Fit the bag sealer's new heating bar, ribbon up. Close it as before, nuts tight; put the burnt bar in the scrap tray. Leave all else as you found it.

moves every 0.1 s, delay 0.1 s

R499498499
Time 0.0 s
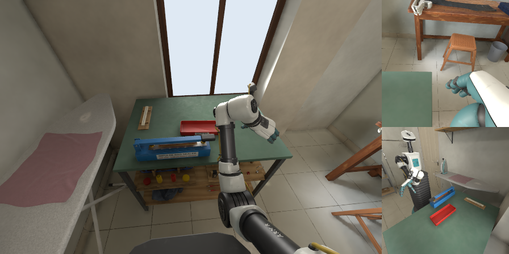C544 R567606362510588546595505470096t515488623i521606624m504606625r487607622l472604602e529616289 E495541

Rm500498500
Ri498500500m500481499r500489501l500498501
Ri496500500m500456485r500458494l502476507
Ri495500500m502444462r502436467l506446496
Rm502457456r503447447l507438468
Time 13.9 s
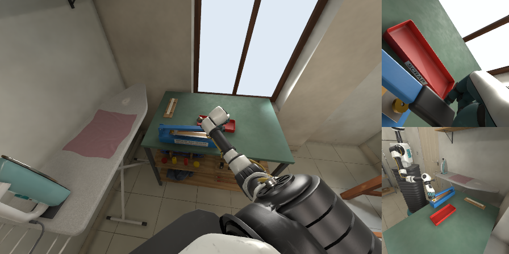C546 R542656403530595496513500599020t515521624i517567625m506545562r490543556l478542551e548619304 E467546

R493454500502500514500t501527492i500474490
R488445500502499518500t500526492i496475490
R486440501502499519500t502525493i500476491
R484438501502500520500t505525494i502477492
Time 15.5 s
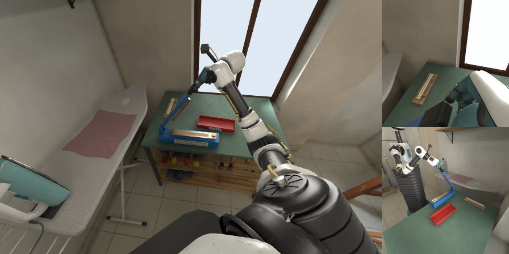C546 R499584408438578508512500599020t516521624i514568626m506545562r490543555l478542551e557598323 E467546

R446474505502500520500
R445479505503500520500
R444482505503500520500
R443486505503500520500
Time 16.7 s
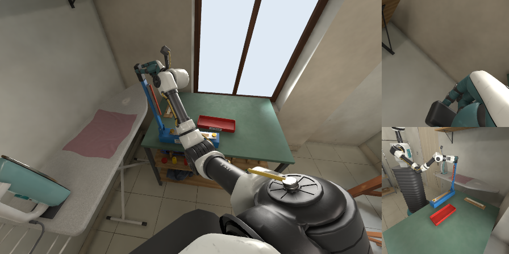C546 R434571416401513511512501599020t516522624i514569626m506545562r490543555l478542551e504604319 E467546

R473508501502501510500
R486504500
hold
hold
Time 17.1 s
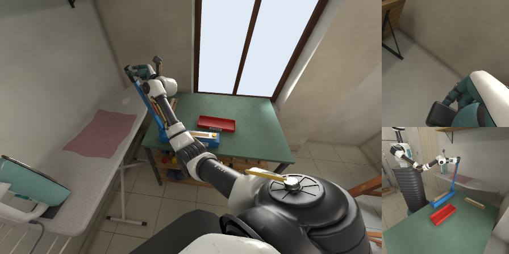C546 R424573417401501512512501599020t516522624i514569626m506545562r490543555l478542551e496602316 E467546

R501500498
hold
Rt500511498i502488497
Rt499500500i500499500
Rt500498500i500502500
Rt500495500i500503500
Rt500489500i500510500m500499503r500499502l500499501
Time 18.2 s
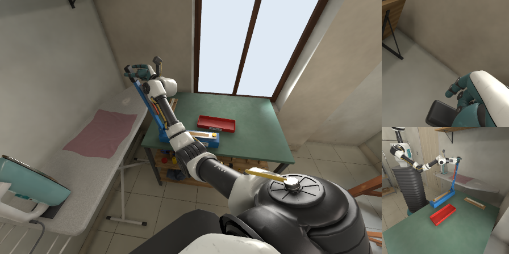C546 R424573417401501512512500599048t515505625i515591625m506544568r490541559l478540554e496602316 E467546

Ri500498500r500499505l501499505
Rm500499503r500499504
Ri500499500r500500502
R504498497
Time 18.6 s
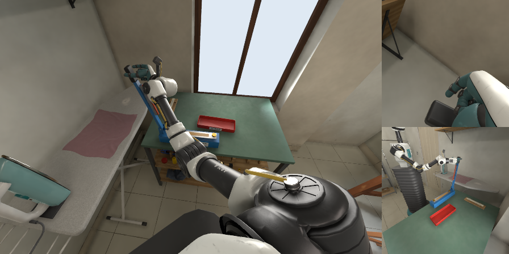C546 R424574418401501512512500599048t516504624i515590625m506544574r490540565l479539559e496602316 E467546

R510498497m500500501
R519498496
R527498495
R529498494
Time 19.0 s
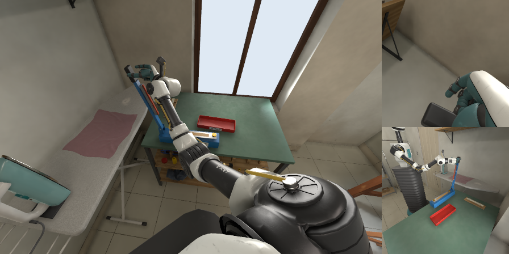C546 R429574417401501512512500599047t516504624i515590625m506543574r490540566l479539559e499604316 E467546

R525498495
R516498496
R507498497
hold
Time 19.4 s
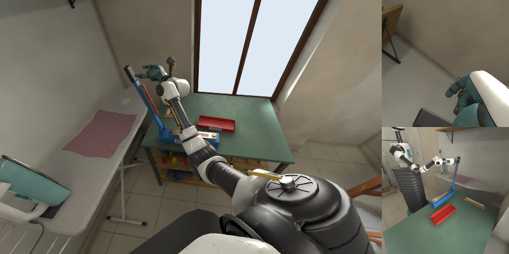C546 R437573416401501512512500599047t516504624i515590625m506543575r490540566l479539559e506608316 E467546

hold
hold
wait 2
R500498498
hold
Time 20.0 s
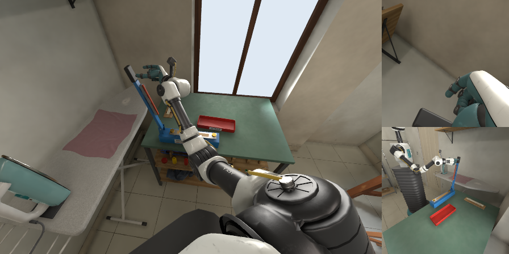C546 R438573416401501512512500599047t516504624i515590625m506543575r490540566l479539559e507608316 E467546

hold
Ri500501500
R500498498t499496500i502505501m499501511
Rt499491500i505511500m498513533
Rt500486499i506513499m499543547
Rt500488499i507510499m501558539
Ri504506499m502544520
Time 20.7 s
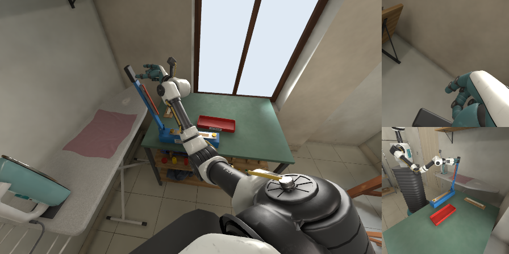C546 R438573416401501512512500599067t515495624i519600625m505555607r490540566l479539559e507608316 E467546

Rt500497499m502526502
Rm500511499
Rm500507499
hold
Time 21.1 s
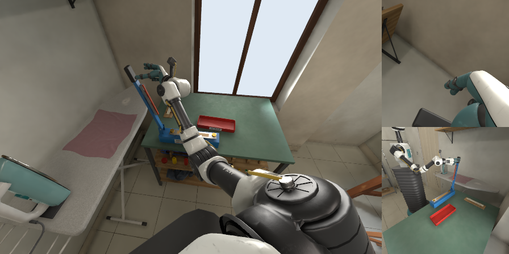C546 R438573416401501512512500599096t515488623i523604625m506603625r490540566l479539559e507608316 E467546

hold
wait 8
R507499497500500498500
R517500495501500496500
R531505493502500490500
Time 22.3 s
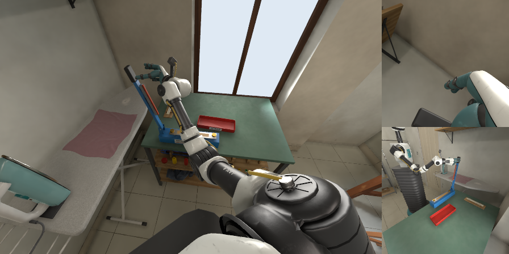C546 R439574415401502512512500599096t515488623i523604625m506606626r490540566l479539559e508608316 E467546

R540512491503500485500
R545521488504501479500
R545528487505501475500
R541533486506501471500
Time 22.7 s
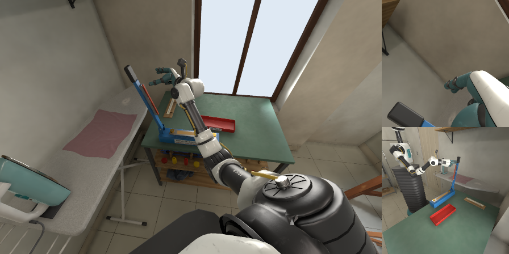C546 R454581412404522514513494599096t515488623i523604625m506606626r490540566l479539559e520612315 E467546

R536535487506501470500
R532537488505501469500
R529538489505501469500
R526539490505501469500
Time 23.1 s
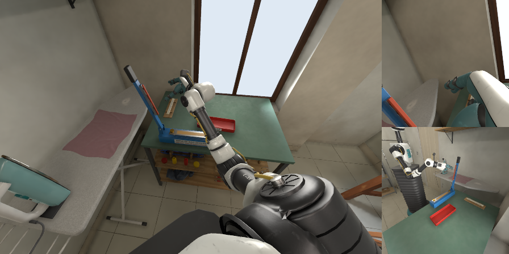C546 R469596409420557518509482598096t515488623i523604625m506606626r490540566l479539559e532616312 E467546

R525541490506501469500
R523543491506501469500
R522546492506501469500
R520549493505501471500
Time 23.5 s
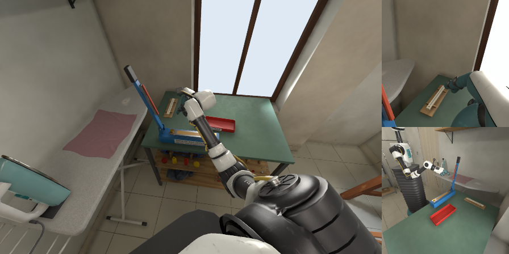C546 R480614406449582525501472596096t515488623i523604625m506606626r490540566l479539559e534619307 E467546

R518552496505501472500
R513553499504501475500
R508549502504501480500
R503538504503501486500
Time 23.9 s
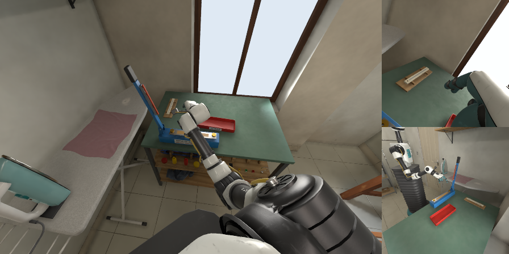C546 R488634405480593530491468594096t515488623i523604625m506606626r490540566l479539559e529624299 E467546

R500526504502500491500
R499512503
hold
hold
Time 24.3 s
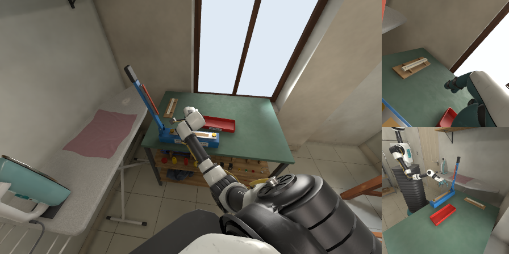C546 R489644407491594532488467593096t515488623i523604625m506606626r490540566l479539559e526625296 E467546

hold
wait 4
B500498502
B501491509
B502480520
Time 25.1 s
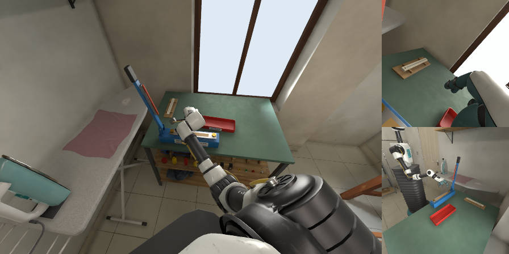C546 R489644407490594532488467593096t515488623i523604625m506606626r490540566l479539559e526625297 E467546

B503470530
B503461539
B504454545
B505450549
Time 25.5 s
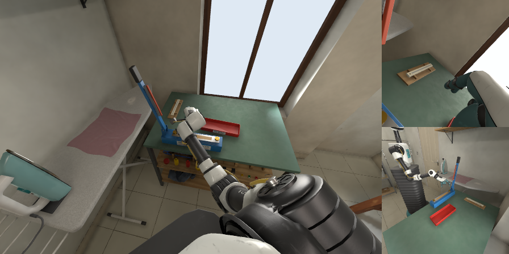C546 R489644408490594533488466593096t515488623i523604625m506606626r490540566l479539559e527625298 E467546

B506448551
B506448551
B505451548
B505456545
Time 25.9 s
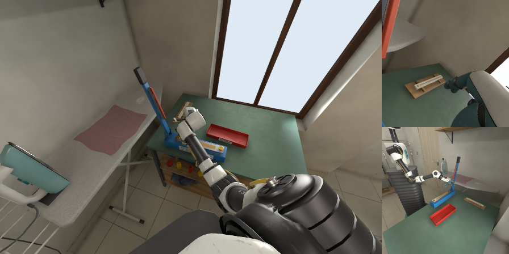C546 R488644407490594532488467594096t515488623i523604625m506606626r490540566l479539559e525625297 E467546

B504463538
B503471529
B501481518
B500492508
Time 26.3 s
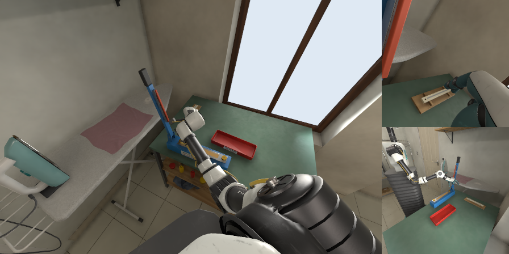C546 R488644407490594532488467594096t515488623i523604625m506606626r490540566l479539559e524625295 E467546

hold
hold
hold
hold
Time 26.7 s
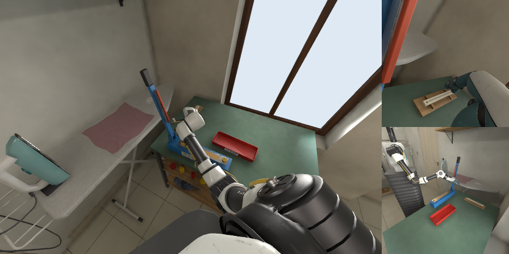C546 R488644407490594533488466593096t515488623i523604625m506606626r490540566l479539559e525625296 E467546

hold
hold
hold
hold
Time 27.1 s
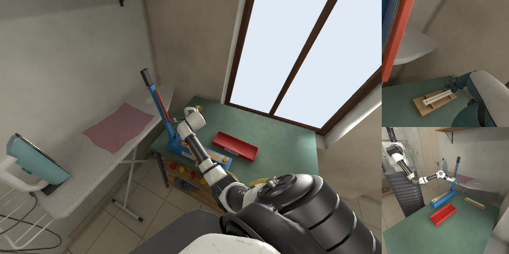C546 R489644407490594532488467594096t515488623i523604625m506606626r490540566l479539559e526625296 E467546

R499498498
hold
hold
hold
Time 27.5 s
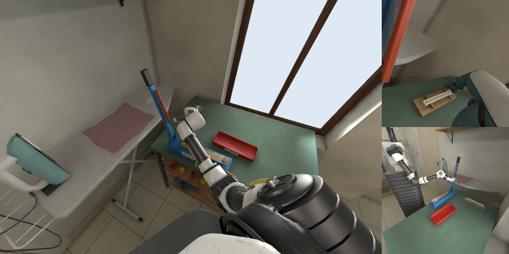C546 R489644407490594532488467593096t515488623i523604625m506606626r490540566l479539559e526625297 E467546

hold
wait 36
R501491496500502500500t500516502i501490501m500490500
R504484491501504501500t500517502i501488501m500488500
R511477482502509502500t500516501i500489500m500489500
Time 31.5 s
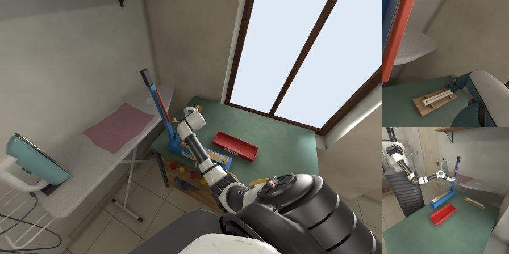C546 R489643407490594532489467594096t515490623i523602625m506604626r490540566l479539559e526625296 E467546

R520476473503513504500t500511500i500492499m500489500
R530481464504519505500t500511500i500491500m500488500
R538488459505523506500t500514500i500489500m500488500
R541497458503526507500i500488500m500488500
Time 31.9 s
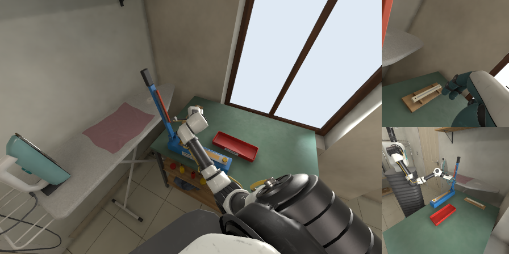C546 R496636399492592537505463593063t515509625i524588625m506589626r490540566l479539559e530628289 E467546

R542503460501528508500t500502500i500489500m500489500
R540508463498529508500t500502500i500495500m500495500
R539511465495529507500t500499500i500499500
R537513467492529507500t500508499i500497499m500498499r500500499l500500499
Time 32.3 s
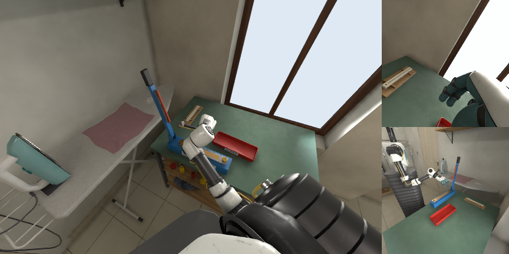C546 R511636384496591541540464584042t515517625i524575626m506575626r490540566l479539559e537631277 E467546

R537515469490528506500t500502500i500498500m500498500r499500500l500500501
R536518470488527506500t500507499i500495499m500495499r500500499l500500499
R536521471486526505500t500498500i500501500m500499500r500500501l500500501
R535525472483526504500i500501500
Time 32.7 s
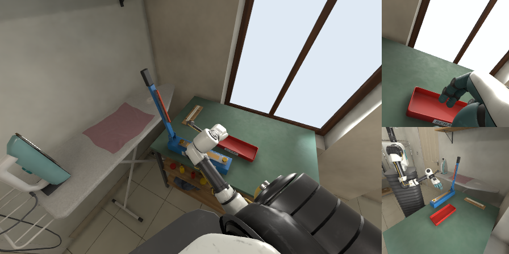C546 R526642372501595531571477567036t515522624i524572625m506573625r490540566l479539559e543631273 E467546

R533529474482525504500
R528534478483522503500
R522536483486518503500
R513531490490512502500
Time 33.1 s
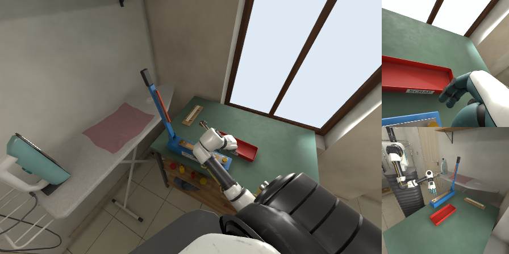C546 R539653361501599510590494544037t515520624i524573625m506573625r490540567l478539560e551629276 E467546

R506523495494507501500
R501512498497503500500
R499505499
hold
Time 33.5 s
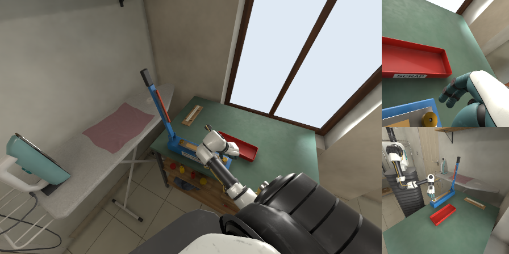C546 R542663358500600500594500533038t515520624i524573625m506573625r490540567l478539560e552628277 E467546

R499499500500500500500
R499498500
R499502500t500503500i500499500m500499500r500500499l501500499
R498508501t500507499i500497499m500497499r500500498l501500498
R498514501t500503500i500499500m500499500r500500499l500500499
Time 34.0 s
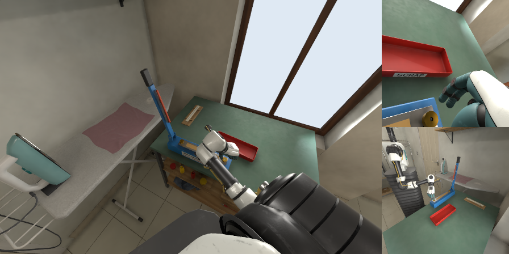C546 R542664358500600500594500533037t515521624i524573625m506573625r490540566l479539560e552628277 E467546

R498516500t500499500
R499513500r500500501l500500501
R499507499
hold
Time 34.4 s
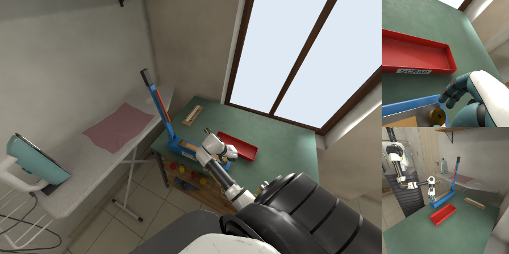C546 R542670358500600500594500533034t515523624i524572625m506572625r490540565l478539559e550629276 E467546

Rt500499500
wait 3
R499499501
hold
hold
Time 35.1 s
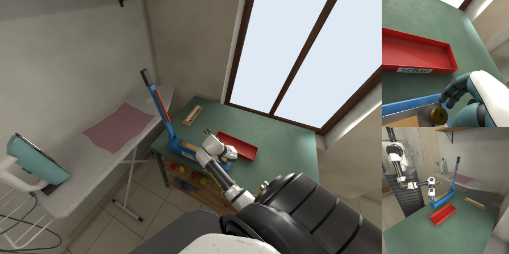C546 R542671359500600500594500533035t515521624i524572625m506572625r490540566l479539559e550629276 E467546

hold
R499499500
R499500500
R499501500
R499502500
R499502500
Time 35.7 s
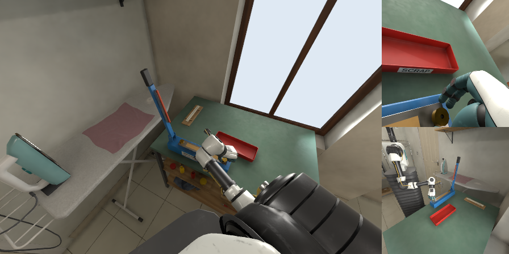C546 R542671359500600500594500533035t515521624i524572625m506572625r490540566l479539559e550629276 E467546

R499502499
R499501499
R499499500
hold
hold
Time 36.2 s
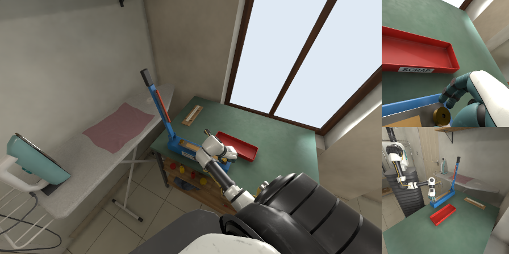C546 R542672359500600500594500533035t515522624i524572625m506572625r490540566l479539559e549629276 E467546

R499499499
hold
Rt500500501
hold
R499498499t500499501
R499496499
hold
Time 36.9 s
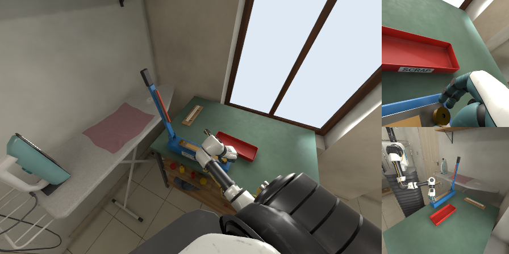C546 R542672359500600500594500533035t515522625i524572625m506572625r490540566l479539559e549629276 E467546

hold
Rt500500499
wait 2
R500498499500501500500t500505500i500495500m500496500
hold
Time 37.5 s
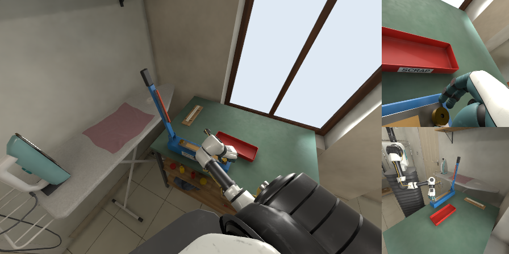C546 R542671359500600500594500533036t515521624i524572625m506572625r490540566l479539559e549629276 E467546

Ri500495500m500496500
Rt500501500i500495500m500496500
Rt500499500i500495500m500496500
Ri500495500m500496500
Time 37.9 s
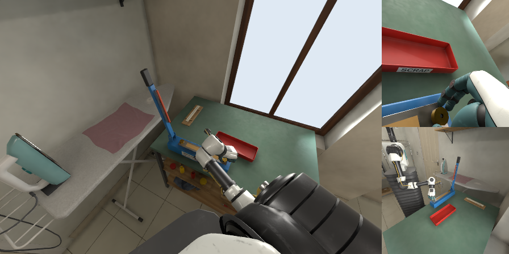C546 R542671358500600500595500532026t515525625i524566625m506566625r490540566l479539559e550629276 E467546

Ri500495500m500496500
Ri500495500m500496500
Ri499500500m500496500
Ri500501500m500495500
Rt500506499i499496499m500499499
R499499499500499500500t501514497i499491498m500495498r500500498l500500498
R499499499500493500500t501515497m500495497r500500497l501500497
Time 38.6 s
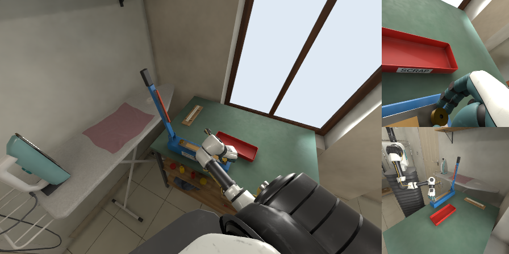C546 R542671359500600500595500532022t515524625i524562626m506561626r490540566l479539559e550629276 E467546

R499499499500485500500t501515496i499491497m500493497
R499499500500474500500t501516496i498490497r500500497l501501497
R499499500500465500500r500500497
R499499500500459501500l500500498
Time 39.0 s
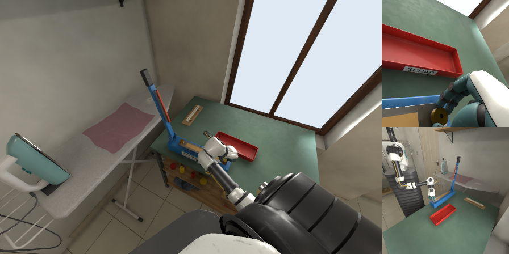C546 R542671358500600500588500548019t515526624i524561626m507560625r490540563l479539556e554629273 E467546

R499499499500457501500r500500497l500500498
R499499499500458500500t501518495i499489496m499493497l500500498
R499499499500458500500t501520494i498488495m499492496r500501497l500501498
R499499499500458500500t501522493i498486495m499491496l500501498
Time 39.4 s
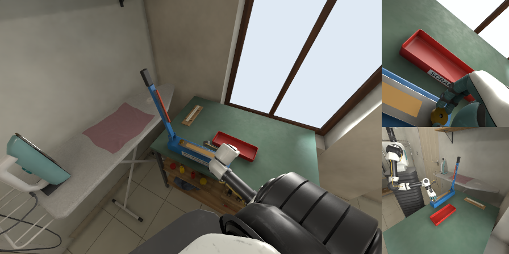C546 R542671359500600500550500587019t516526624i524561626m506560625r490540560l479540554e570622267 E467546

R499499499500458501500r500501498
R499499499500458501500r500501498
R500499499500458501500l500501499
R500499499500459500500
